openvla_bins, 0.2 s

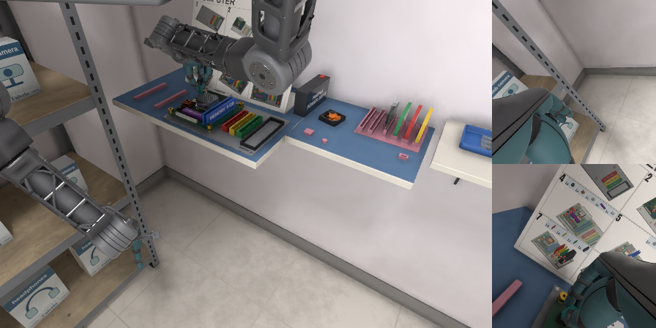R -152 -252 962, 1 72 70, 55 -58 60, 2, tips 14 37 124, 22 55 125, 6 54 125, -10 43 55. L -308 241 853, 0 77 64, 34 60 -72, 96, tips 15 12 123, 21 -106 124, 4 -106 125, -13 -107 122. Camera 1364, 0 -77 -64

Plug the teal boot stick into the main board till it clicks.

129 129 128 128 128 128 0 129 129 128 128 128 128 128 128 128 128 128 128 128 128 128 128 128 128 255 128 128 128 128 128 128 128 128 128 128 128 128
